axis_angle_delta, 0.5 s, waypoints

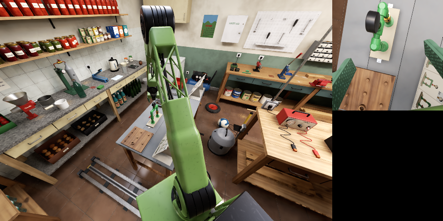R 838 -183 373, 35 -19 -92, -48 -87 0, 104. Base. Camera 13 154 1041, 65 -36 -67, -49 -87 0

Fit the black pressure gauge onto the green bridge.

done
